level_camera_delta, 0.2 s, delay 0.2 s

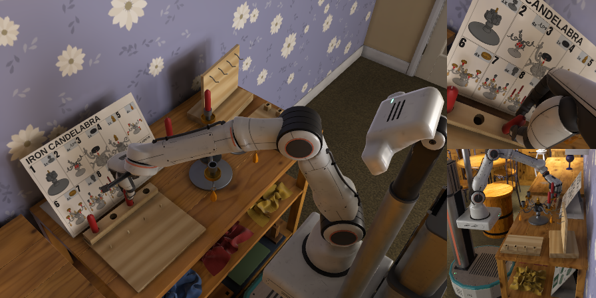R -298 1053 822, 0 100 0, -61 0 79, 5, tips 22 47 176, 23 84 178, 9 62 98, -14 57 87, -30 57 78. Base. Camera 1154, 1 72 69, 100 -1 0

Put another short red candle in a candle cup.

R500494500500500500495t501513497i501489496m500500494r500501494l500502495
